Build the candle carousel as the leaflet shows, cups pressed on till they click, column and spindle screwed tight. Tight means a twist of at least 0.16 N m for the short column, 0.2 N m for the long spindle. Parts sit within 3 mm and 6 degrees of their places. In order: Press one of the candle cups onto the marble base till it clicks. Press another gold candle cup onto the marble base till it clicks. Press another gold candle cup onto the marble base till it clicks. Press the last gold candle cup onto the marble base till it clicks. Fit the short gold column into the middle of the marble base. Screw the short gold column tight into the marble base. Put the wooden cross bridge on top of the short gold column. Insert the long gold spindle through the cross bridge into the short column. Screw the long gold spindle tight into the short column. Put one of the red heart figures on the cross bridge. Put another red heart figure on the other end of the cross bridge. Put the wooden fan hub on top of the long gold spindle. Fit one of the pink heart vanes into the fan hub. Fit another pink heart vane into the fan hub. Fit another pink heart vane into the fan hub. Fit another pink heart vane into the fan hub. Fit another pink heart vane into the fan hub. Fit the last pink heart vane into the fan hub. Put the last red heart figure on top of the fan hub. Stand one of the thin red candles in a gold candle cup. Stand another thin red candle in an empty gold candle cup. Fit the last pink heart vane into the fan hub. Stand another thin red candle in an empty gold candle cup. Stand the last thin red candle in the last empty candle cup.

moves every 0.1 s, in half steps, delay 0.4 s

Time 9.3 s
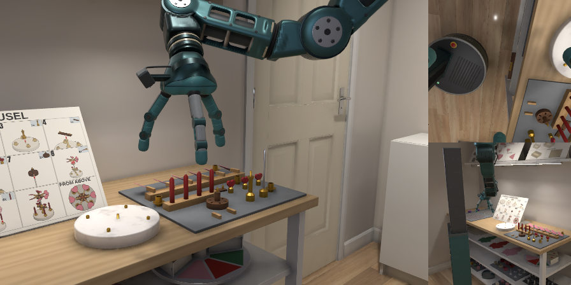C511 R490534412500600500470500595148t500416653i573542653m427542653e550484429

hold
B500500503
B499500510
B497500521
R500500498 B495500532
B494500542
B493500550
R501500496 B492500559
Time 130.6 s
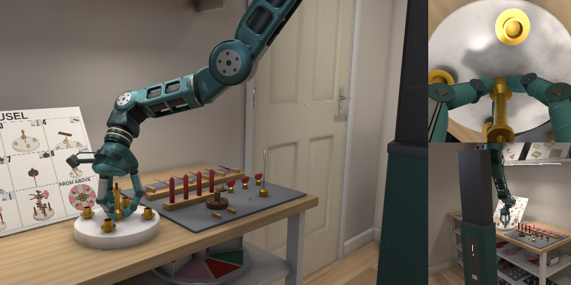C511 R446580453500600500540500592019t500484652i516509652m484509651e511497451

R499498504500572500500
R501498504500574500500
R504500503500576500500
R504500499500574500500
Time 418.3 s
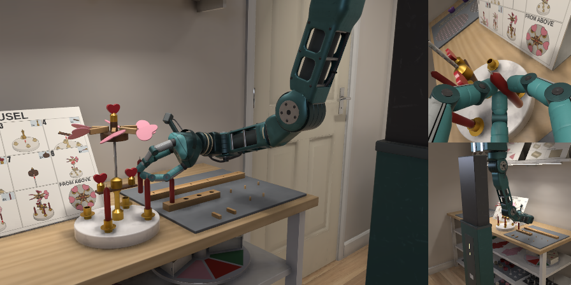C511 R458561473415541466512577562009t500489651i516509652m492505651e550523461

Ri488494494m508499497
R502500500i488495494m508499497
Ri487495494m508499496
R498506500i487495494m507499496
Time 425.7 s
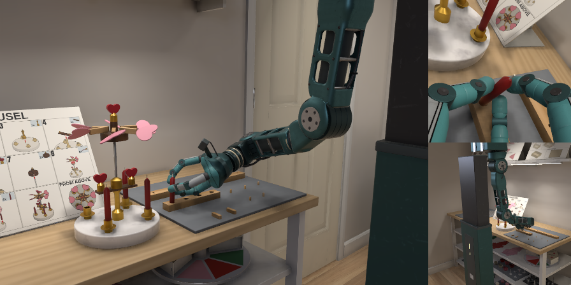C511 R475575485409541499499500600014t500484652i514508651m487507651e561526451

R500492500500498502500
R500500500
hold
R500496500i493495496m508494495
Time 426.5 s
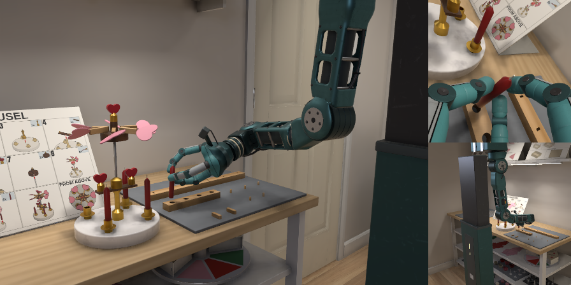C511 R475568485408540499498500600014t500484652i514508651m487507652e562526450

R489392521531498522500t500510495i494494496m507493495
R489386523531500522500i494494497m507493495
R489384523534500521500i494494497m507493496
R489384525534500521500t500509496i494494497m507493496
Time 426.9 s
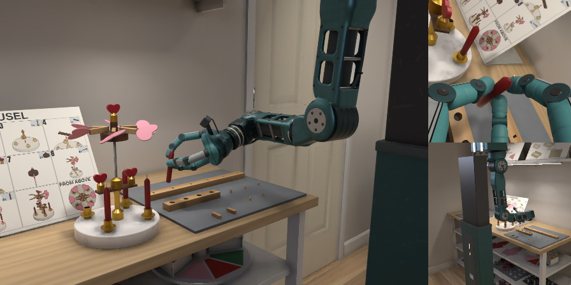C511 R474555487405532502498488599014t500484652i514508651m487507652e563526448

R489384525533502523500i494494497m507493496
R491386523533504523500i494494497m507493496
R491390521532504520500i494494496m507493495
R491398521530504518500i494494496m507492495
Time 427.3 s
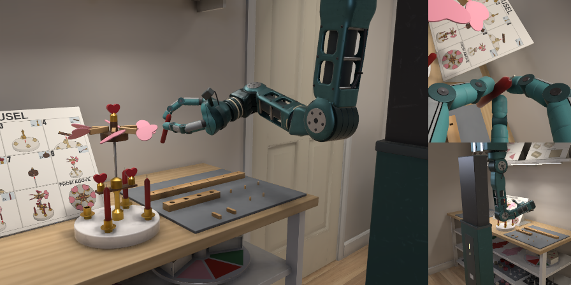C511 R472531492402516508501464593014t500485652i514508651m487507652e563526448

R492414517526502516500i495494496m507492495
R494436511518502513500i495494497m507492495
R497466506509502507500i495494497m507492495
R500488502i495494497m507492495
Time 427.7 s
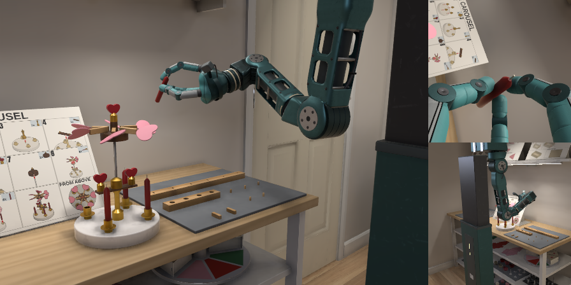C511 R470507497401499512510445583014t500484652i514508651m487507652e560526453

Ri495494497m506492495
R500500500t500510495i495494497m506492495
Ri495494497m506492495 B500500501
Ri495494497m506492496 B496500508
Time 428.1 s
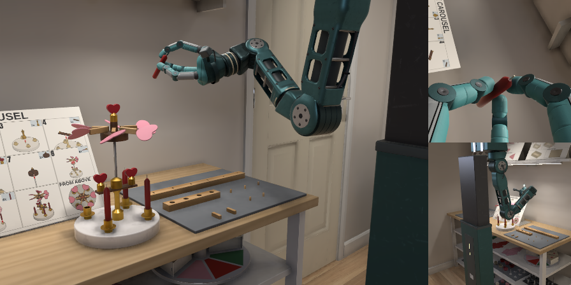C511 R469495499401491513516436576014t500484652i514508651m488507652e558525457

Ri495494497m506492496 B489500520
Ri496494498m506492496 B480499536
R503496492i496494498m506492496 B472499550
R503496490i495494497m506492496 B466498561
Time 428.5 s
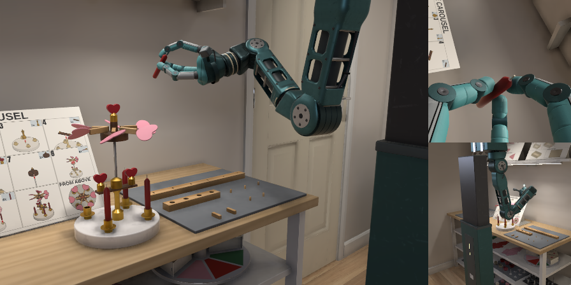C511 R469495499401491513516437576014t500485652i514508651m487507651e558525457

Ri495493497m506492496 B462498569
Ri495493497m506492496 B460497574
Ri495493497m506492496 B458497575
Ri496493497m506492496 B459497574
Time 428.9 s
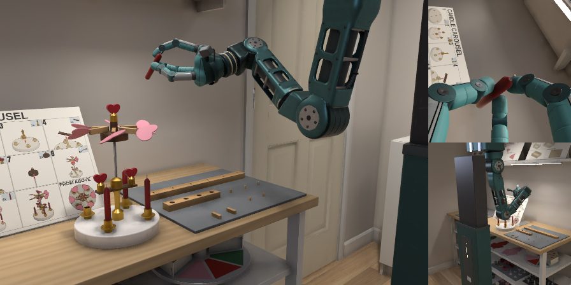C511 R467495479400491502507437577014t500485652i514508651m487507651e560525450

R502500500i496493497m506492496 B461497569
Ri496493497m506492496 B466498561
Ri496493497m506492496 B471498550
Ri496493497m506492496 B478499538
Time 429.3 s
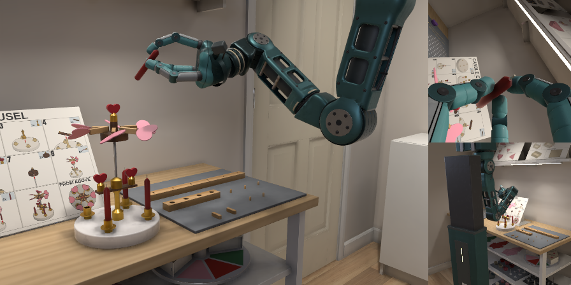C511 R471495442402491480490437577014t500485652i514508651m487507651e567525433

Ri496493497m506492496 B487499523
R495502505i496493497m506492496 B496499510
R495502507i496493497m505492496 B505500509
Ri496493497m505492496 B513500519
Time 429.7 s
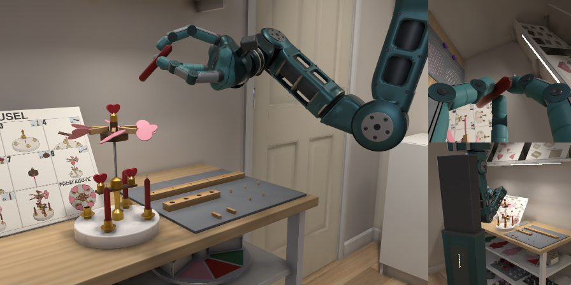C511 R479495415407491465479436574014t500485652i514508651m487507651e577525420

R496502501i496493497m505492496 B522500534
R494502497i496493497m505492496 B530501548
Ri496493497m505492496 B537502560
R494502497i496493497m505492496 B543502568
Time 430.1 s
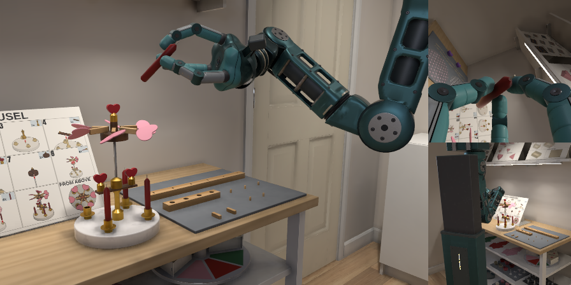C511 R481495408409490461475437573014t500485652i514508651m487507651e578525418

Ri497493497m505492496 B548503573
Ri497493497m505492496 B550503578
Ri497493497m505492496 B551504581
Rt500510495i497493498m505492497 B550504578
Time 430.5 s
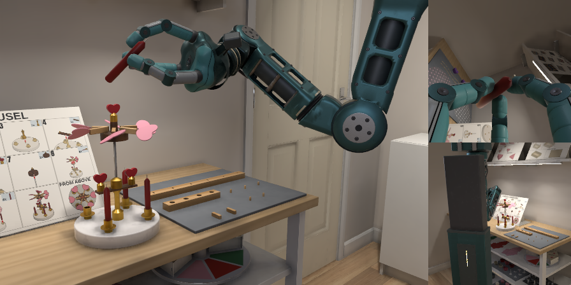C511 R469495393415490447464437569014t500485652i514508651m487507651e566525417

R503500496i497493498m505492497 B549503575
Ri497493498m505492496 B545503568
Ri496493497m505492496 B539503561
Ri496493497m505492496 B532502550
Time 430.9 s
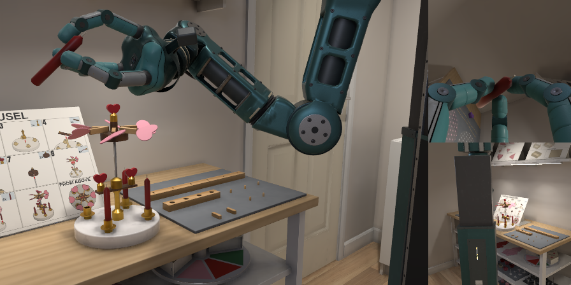C511 R455495370427491432452437561014t500485652i514508651m487507651e544525412

R504498503i496493497m505492496 B525501536
Ri497493498m505492496 B516501523
Ri497493498m505492496 B507501511
R503496504i497493498m505492496
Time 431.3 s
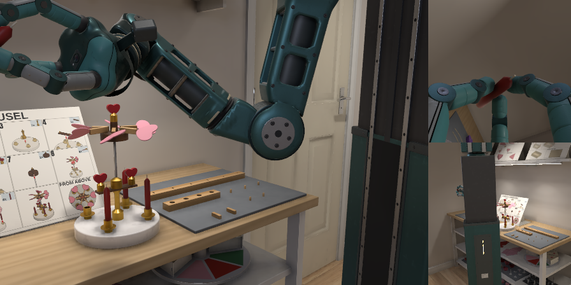C511 R447496344443491419440437549014t500485652i514508651m487507652e525525404

Ri496493497m505492496
Ri496493497m505492496
Ri496493497m505492496
Ri497493497m505492496
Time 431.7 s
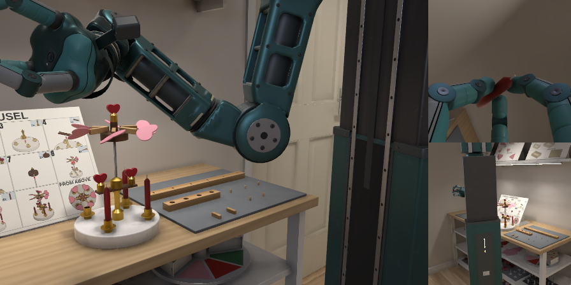C511 R444496333449491414437437544014t500485652i514508651m487507652e518525399

Ri497493497m505492496
Ri497493498m505492496
Ri497493498m505492496
Ri497493498m505492496
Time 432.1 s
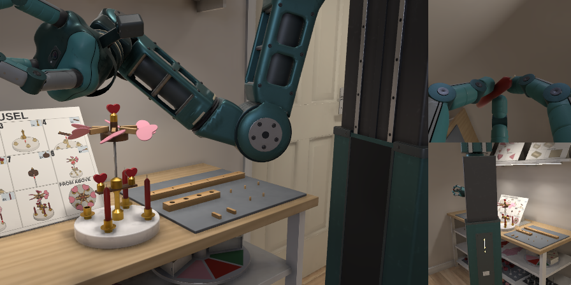C511 R445495334449491414437437545014t500485652i514508651m487507652e518525399

Ri496493497m505492496
R497506504505500505500i496493497m505492496 B500500500
R492516515516500516500i496493497m505492496
R488526527528498530500i497493498m505492496
